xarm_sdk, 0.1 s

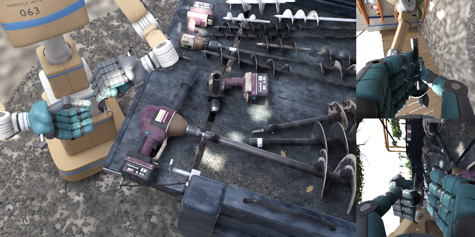R 572 -15 437, 19 97 -13, 0 -13 -99, 60, tips 0 -44 180, 43 41 184, 14 41 184, -14 41 184, -43 41 184. L 507 70 435, -7 -94 -32, 12 31 -94, 7, tips 0 22 179, 43 -10 183, 14 -10 183, -14 -10 183, -43 -10 183. Camera 1325 -66 1581, -44 25 -86, 45 89 2
right.set_servo_cartesian([571.8, -15.3, 436.6, -97.3, -1.5, -10.7])
right.set_gripper_position(326)
right.move_thumb(0.0, -44.3, 179.9)
right.move_index(42.7, 41.4, 183.7)
right.move_middle(14.2, 41.4, 183.7)
right.move_ring(-14.2, 41.4, 183.7)
right.move_little(-42.7, 41.4, 183.7)
left.set_servo_cartesian([506.9, 70.3, 435.1, -108.9, 5.1, 174.3])
left.set_gripper_position(37)
left.move_thumb(0.0, 22.2, 179.0)
left.move_index(42.7, -10.3, 182.8)
left.move_middle(14.2, -10.3, 182.8)
left.move_ring(-14.2, -10.3, 182.8)
left.move_little(-42.7, -10.3, 182.8)

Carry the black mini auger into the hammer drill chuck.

right.set_servo_cartesian([573.3, -5.4, 435.0, -97.3, -1.5, -10.7])
right.set_gripper_position(327)
right.move_thumb(0.0, -44.4, 179.8)
right.move_index(42.7, 40.4, 183.7)
right.move_middle(14.2, 40.7, 183.6)
right.move_ring(-14.2, 40.4, 183.7)
right.move_little(-42.7, 40.7, 183.6)
left.set_servo_cartesian([506.9, 69.7, 435.4, -108.9, 5.1, 174.2])
left.set_gripper_position(0)
left.move_thumb(0.0, 6.5, 173.1)
left.move_index(42.7, -3.4, 179.9)
left.move_middle(14.2, -3.4, 179.9)
left.move_ring(-14.2, -3.5, 179.9)
left.move_little(-42.7, -3.4, 179.9)
